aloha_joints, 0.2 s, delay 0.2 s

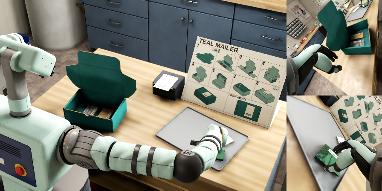R joints 30 93 -45 91 110 -35 -1, 479 -502 20, 0 0 -100, 98 21 0, 50, tips 13 6 105, 18 69 105, 3 69 105. L joints 75 101 -68 122 123 -48 11, 435 271 172, -5 -14 -99, -79 62 -4, 24, tips 13 -21 105, 18 -58 106, 3 -57 105. Torso joints 258. Base. Camera -608 -815 1178, 68 39 -62, 48 -88 -2
[1.308, 1.756, -1.192, 2.123, 2.150, -0.842, 0.196, 0.30, 0.013, -0.021, 0.105, 0.018, -0.058, 0.106, 0.003, -0.057, 0.105, 0.519, 1.625, -0.780, 1.582, 1.916, -0.619, -0.018, 0.62, 0.013, 0.006, 0.105, 0.018, 0.069, 0.105, 0.003, 0.069, 0.105, 0.258, 0.000, 0.000, 0.000]

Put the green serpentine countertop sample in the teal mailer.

[1.307, 1.754, -1.192, 2.121, 2.151, -0.842, 0.195, 0.30, 0.013, -0.021, 0.104, 0.018, -0.058, 0.106, 0.003, -0.058, 0.106, 0.588, 1.693, -0.706, 1.714, 2.051, -0.781, -0.073, 0.43, 0.014, 0.027, 0.102, 0.017, 0.054, 0.103, 0.004, 0.060, 0.104, 0.258, 0.000, 0.000, 0.000]
